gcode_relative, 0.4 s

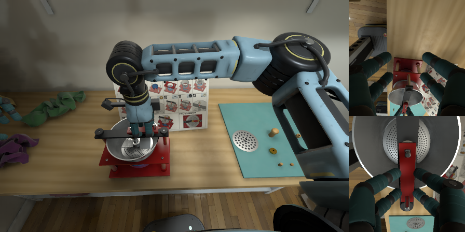R 394 37 1055, 2 -1 -100, 99 -11 2, 17, tips 19 -16 131, 19 17 131, -19 17 130, -19 -16 131. L 406 393 1126, 0 -18 -98, 100 0 0, 45, tips 18 30 131, 19 -31 131, -19 -30 131, -19 30 131. Base. Camera 130 -11 1411, 64 -11 -76, -16 -99 0

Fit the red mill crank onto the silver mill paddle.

T1 G91 G1 X-1.3 Y-9.3 Z49.1 A0.0 B0.1 C-4.0 S40.2
T1 M100 (thumb) 0.0 -12.3 0.5
T1 M100 (index) 0.0 11.4 0.5
T1 M100 (middle) 0.0 12.3 0.4
T1 M100 (ring) 0.0 -13.0 0.6
